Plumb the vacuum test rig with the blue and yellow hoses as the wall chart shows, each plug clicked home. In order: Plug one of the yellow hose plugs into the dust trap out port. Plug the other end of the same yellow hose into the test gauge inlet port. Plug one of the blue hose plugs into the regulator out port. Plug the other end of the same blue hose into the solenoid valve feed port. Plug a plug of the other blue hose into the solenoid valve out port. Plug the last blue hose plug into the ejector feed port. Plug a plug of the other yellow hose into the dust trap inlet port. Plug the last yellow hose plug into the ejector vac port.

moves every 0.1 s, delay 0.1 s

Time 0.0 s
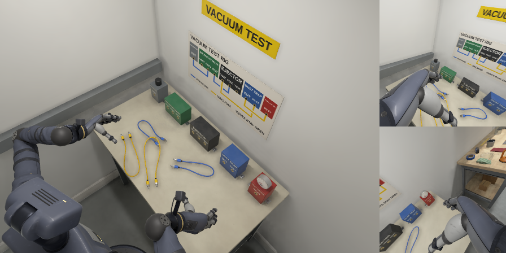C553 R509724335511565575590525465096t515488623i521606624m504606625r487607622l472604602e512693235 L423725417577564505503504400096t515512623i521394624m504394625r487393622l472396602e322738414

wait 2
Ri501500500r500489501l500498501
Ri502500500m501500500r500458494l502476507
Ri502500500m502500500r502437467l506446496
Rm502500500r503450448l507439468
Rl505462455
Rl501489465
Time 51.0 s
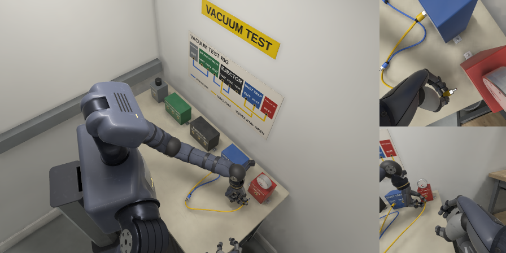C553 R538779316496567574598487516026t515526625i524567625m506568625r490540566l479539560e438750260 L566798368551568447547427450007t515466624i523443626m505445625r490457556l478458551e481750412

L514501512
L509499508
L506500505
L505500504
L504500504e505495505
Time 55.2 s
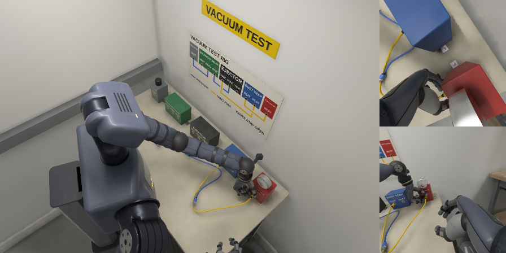C553 R538779316496567574598487516026t515526625i524567625m506568625r490540566l479539560e438749260 L575799375551569448548427451026t515474624i524433625m507432625r490459565l479461559e488744414

L482481503500504500500
L477478497500507500500
L473477489500509501500e490504513
L471477483500511501500
L472480480500513500500
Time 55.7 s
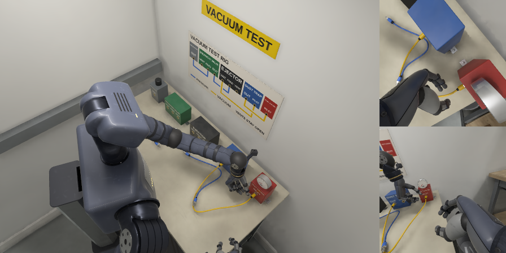C553 R538779316496567574598487517026t515526625i524567625m506568625r490540566l479539560e438749260 L563787373545569443543428446026t515474624i524433625m507432625r490460566l479461559e483747421

L476483481500513500500
L486490488499508500500
hold
L500500500
hold
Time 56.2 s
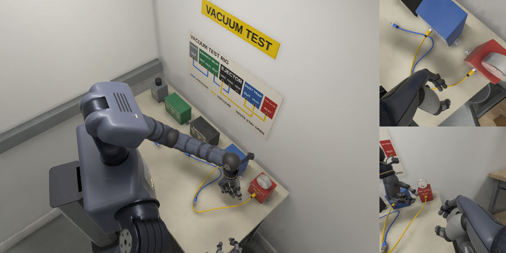C553 R538779316496567574598487517026t515526625i524567625m506568625r490540566l479539560e438749260 L554781367536569437535427441026t515474624i524433625m507432625r490460566l479461559e480748423

R500500500500499500500
R500500500499493500500
R501500501498486500500
R503500501498483500500
R503501500499482500500
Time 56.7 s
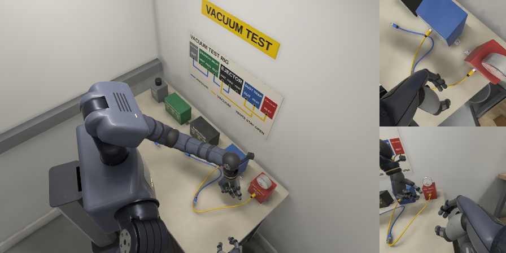C553 R537779317486569571595487530026t515526625i524567625m506568625r490540566l479539560e443749256 L554781367536568437535427441026t515474624i524433625m507432625r490460566l479461559e480748423

R502501500500482500500
R501500501501483500500
R501500501501483501500
R502500501502484501500
R502500500502490501500
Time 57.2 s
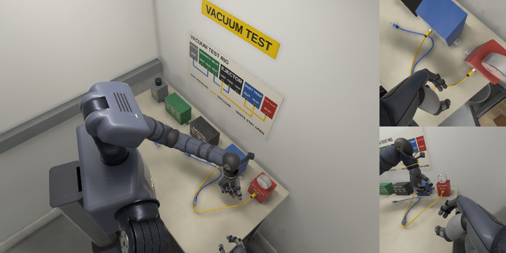C553 R537780317463568564580488559026t515526625i524567625m506568625r490540566l479539560e460749248 L554781367536568437535427441026t515474624i524433625m507432625r490460566l479461559e480748423

hold
hold
hold
hold
hold
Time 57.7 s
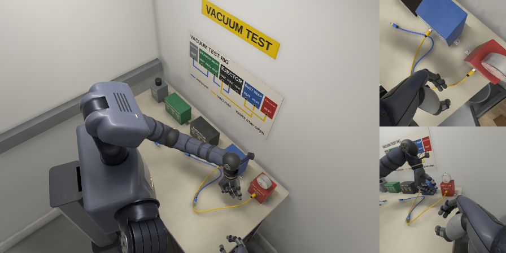C553 R537780316459567562576487563026t515526625i524567625m506568625r490540566l479539560e465749247 L554781367536568437535427441026t515474624i524433625m507432625r490460566l479461559e480748423

L499500500500501500500
L497501501500502498500
L494503502499504496500e487509499
L491504503498505495500e479514496
L488503505498507493500e473517496
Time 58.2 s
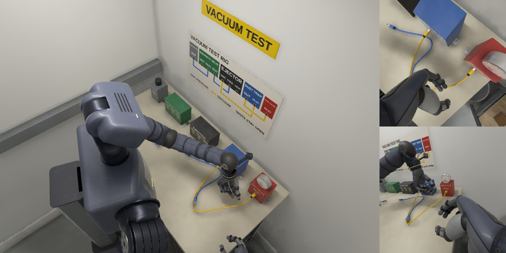C553 R538780316459567563576487563026t515526625i524567625m506568625r490540566l479539560e464749247 L553782367536566434529425440026t515474624i524433625m507432625r490460566l479461559e477750423

L485504510499508491500e466518497
L482505515500508489500e459519496
L479505521503508489500e454518494
L475506527506507488500e450517493
L471505533508507488500e446514493
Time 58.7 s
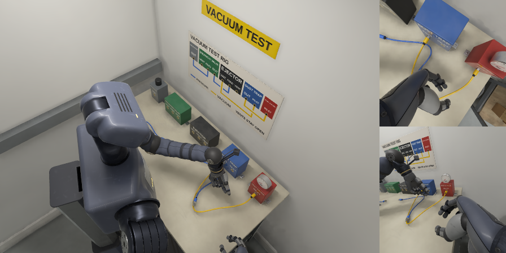C553 R538780316459567563576487563026t515526625i524567625m506568625r490540566l479539560e464749247 L543784375537561430506423437026t515474624i524433625m507432625r490460566l479461559e458759421

L468504538511507490500e444509493
L465503542514506491500e445504492
L463502543517506493500e445501492
L461500543518506495500e449498492
L462497540518506497500e453494493
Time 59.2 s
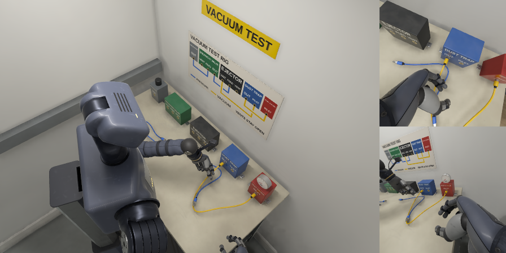C553 R538780316459567563576487563026t515526625i524567625m506568625r490540566l479539560e464749247 L525786398539570441485441420026t515474624i524433625m507432625r490460566l479461559e428763417

L464496536518505499500e459492494
L468495531516504500500e466492495
L474495525513503501500e473493496
L482495518510503501500e481494497
L489496510506502500500e489496498
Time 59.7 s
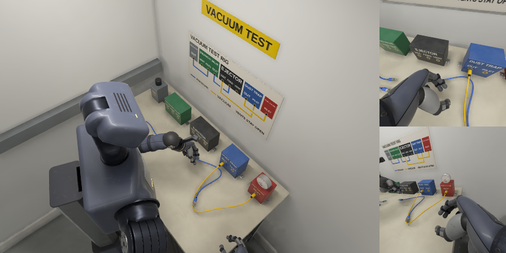C553 R538780316459567563576487563026t515526625i524567625m506568625r490540566l479539560e464749247 L508784415536584459478465409026t515474624i524433625m507432625r490460566l479461559e407760415

L495499504e495499499
L499500501501500500500
hold
hold
L490501510503503499500
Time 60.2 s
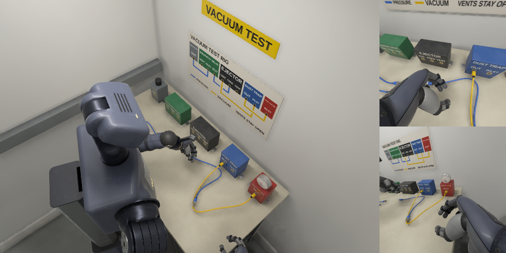C553 R538780316459567563577487563026t515526625i524567625m506568625r490540566l479539560e464749247 L505783418536586463476470408026t515474624i524433625m507432625r490460566l479461559e404759414

L480502520506506498500
L471501529506507498500
R499499501 L466501534506507498500
L464502537507507497500e452455525
L464502537507507497500e455450523
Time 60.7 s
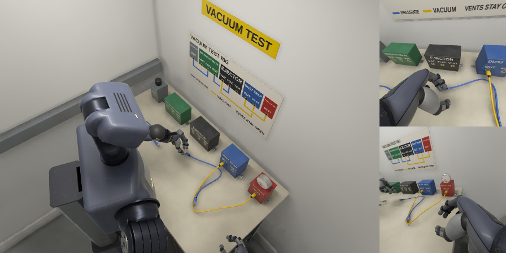C553 R537780317459567563576487563026t515526625i524567625m506568625r490540566l479539560e465749247 L492784432534588468465481408026t515474624i524433625m507432625r490460566l479461559e388748423

L463502537507507498500e460449518
L463504538507507498500e466450513
L463505538507507498500e472451510
L463506538508507498500e478456506
L465508536507507499500e483471494
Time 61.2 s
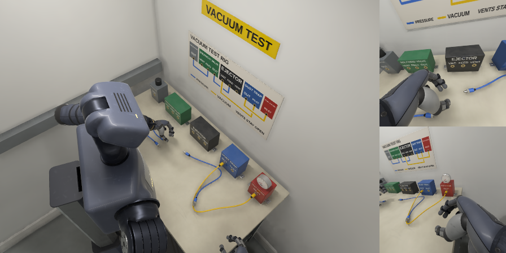C553 R538780317459567563576487563026t515526625i524567625m506568625r490540566l479539560e464749247 L472786452534591475452494413026t515474624i524433625m507432625r490460566l479461559e368720433

L467510534507507499500e487491478
L471511529507507498500e491502475
L477512522507507498500e496504484
L488508512505504499500e499503493
Le500502497
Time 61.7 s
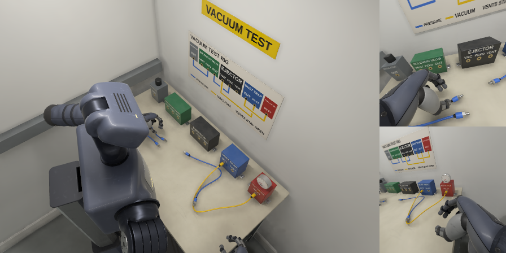C553 R538780316459567563577487563026t515526625i524567625m506568625r490540566l479539560e464749247 L457792468534592482441506420026t515474624i524433625m507432625r490460566l479461559e362713427

L500501500
hold
hold
hold
hold
